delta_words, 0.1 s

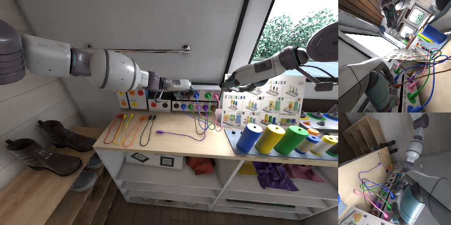R 278 201 445, 6 77 64, -100 1 8, 14, tips 24 34 133, 26 82 135, 8 55 93. L 119 318 613, 47 77 44, -86 50 5, 1, tips 24 -42 134, 27 -71 134, 9 -56 77. Base. Head 0 35. Camera 454, 0 58 81, 100 0 0

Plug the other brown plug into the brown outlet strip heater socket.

R open 1t501499500i500500499m500500500 L right 0 close 1t501492497i501506496m500500501 B500500500
